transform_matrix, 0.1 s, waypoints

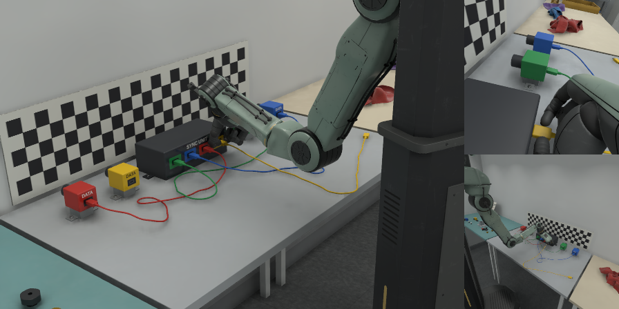R 702 87 39, 36 18 -91, 28 -96 -8, 9, tips 20 36 128, 24 75 131, 8 54 76, -14 52 67. Base. Camera -908 788 744, 84 -38 -39, -43 -90 -3
matrix: 0.889 0.280 0.363 0.702 0.228 -0.957 0.182 0.087 0.398 -0.079 -0.914 0.039; gripper: 0.009; thumb: 0.020 0.036 0.128; index: 0.024 0.075 0.131; middle: 0.008 0.054 0.076; ring: -0.014 0.052 0.067
base: 0.000 0.000 0.000

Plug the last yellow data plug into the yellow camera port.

matrix: 0.889 0.281 0.363 0.702 0.228 -0.957 0.181 0.087 0.398 -0.078 -0.914 0.039; gripper: 0.010; thumb: 0.021 0.036 0.129; index: 0.023 0.076 0.131; middle: 0.008 0.053 0.082; ring: -0.014 0.050 0.072
base: 0.000 0.000 0.001
